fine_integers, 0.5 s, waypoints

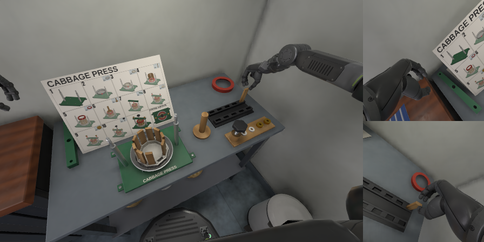R 605 -420 128, 0 0 -100, 96 28 0, 18, tips 15 30 124, 24 63 126, 6 64 126, -10 40 66, -21 39 59. L 491 448 257, 0 0 -100, -100 -7 0, 29, tips 15 -25 124, 23 -69 125, 6 -69 125, -10 -40 66, -21 -39 60. Base. Head -9 49. Camera 90 -12 574, 61 -10 -78, -16 -99 1
60463,-42013,12791,-18904,-25089,-64,1845,1506,3008,12449,2412,6341,12568,605,6364,12563,-979,4010,6560,-2145,3873,5926,49115,44780,25683,-22987,21405,-10,2866,1514,-2507,12448,2345,-6870,12545,637,-6877,12522,-985,-4031,6600,-2149,-3921,5977,0,0,0,-1594,8551

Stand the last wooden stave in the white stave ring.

60521,-41962,10831,-18791,-25167,-53,941,1506,3508,12449,2412,5741,12568,605,5764,12563,-980,4011,6572,-2102,3905,5929,49131,44770,25683,-22991,21409,-15,2893,1526,-2547,12450,2343,-6875,12544,639,-6877,12517,-987,-4034,6575,-2130,-3921,5979,-3,1,-4,-1603,8548
